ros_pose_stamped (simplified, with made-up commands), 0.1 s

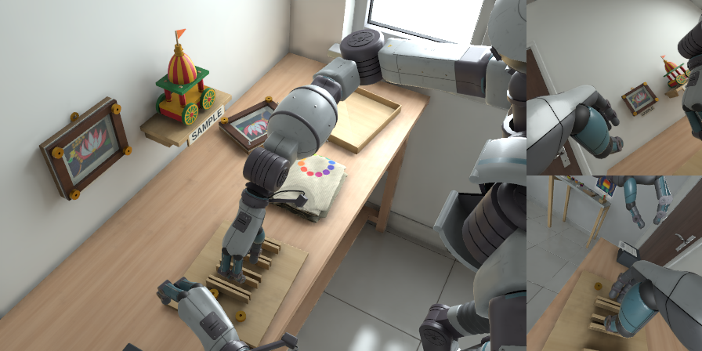R 536 248 100, -1 -1 -100, 12 99 -1, 38, tips 22 29 153, 33 87 154, 9 87 155. L 534 472 248, 75 -15 -64, -63 13 -77, 24, tips 21 -35 153, 30 -80 155, 6 -80 155. Base. Camera 115 820 1112, 38 -60 -71, -85 -53 -1
right_pose: {position: {x: 0.5359, y: 0.2476, z: 0.1002}, orientation: {x: -0.059, y: -0.998, z: 0.005, w: 0.004}}
right_gripper: {position: 0.0377}
right_thumb: {thumb_x: 0.0216, thumb_y: 0.0290, thumb_z: 0.1531}
right_index: {index_x: 0.0334, index_y: 0.0871, index_z: 0.1543}
right_middle: {middle_x: 0.0090, middle_y: 0.0871, middle_z: 0.1548}
left_pose: {position: {x: 0.5339, y: 0.4717, z: 0.2480}, orientation: {x: -0.572, y: 0.702, z: -0.328, w: 0.268}}
left_gripper: {position: 0.0245}
left_thumb: {thumb_x: 0.0214, thumb_y: -0.0353, thumb_z: 0.1533}
left_index: {index_x: 0.0302, index_y: -0.0799, index_z: 0.1545}
left_middle: {middle_x: 0.0062, middle_y: -0.0804, middle_z: 0.1547}
base: {forward: 0.0000, left: 0.0000, turn_left: 0.000}

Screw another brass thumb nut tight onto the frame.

right_pose: {position: {x: 0.5188, y: 0.2982, z: 0.0972}, orientation: {x: -0.077, y: -0.997, z: 0.002, w: 0.001}}
right_gripper: {position: 0.0382}
right_thumb: {thumb_x: 0.0218, thumb_y: 0.0289, thumb_z: 0.1531}
right_index: {index_x: 0.0334, index_y: 0.0866, index_z: 0.1548}
right_middle: {middle_x: 0.0090, middle_y: 0.0870, middle_z: 0.1549}
left_pose: {position: {x: 0.5336, y: 0.4718, z: 0.2473}, orientation: {x: -0.572, y: 0.702, z: -0.328, w: 0.268}}
left_gripper: {position: 0.0243}
left_thumb: {thumb_x: 0.0213, thumb_y: -0.0349, thumb_z: 0.1533}
left_middle: {middle_x: 0.0062, middle_y: -0.0805, middle_z: 0.1548}
base: {forward: -0.0001, left: 0.0000, turn_left: 0.000}
